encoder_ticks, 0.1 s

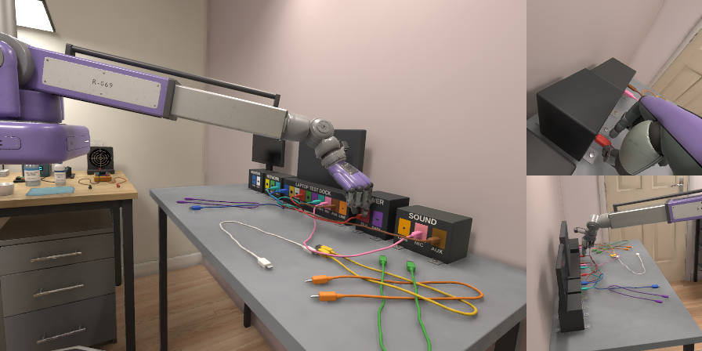R joints 14 81 259 -29 -55 76, 844 -266 64, 21 10 -97, 27 -96 -4, 0, tips 15 37 122, 16 66 122, 7 33 70, -8 28 65, -17 31 56. Torso joints 682. Base. Camera 355 -847 248, 35 93 -14, 94 -34 5
2212,2965,259,1712,1420,2913,0,15,37,122,16,66,122,7,33,70,-8,28,65,-17,31,56,682,0,0,2048

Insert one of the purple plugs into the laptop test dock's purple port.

2224,2981,235,1723,1411,2890,0,15,34,122,16,67,122,7,33,73,-8,28,68,-16,31,58,682,0,0,2048
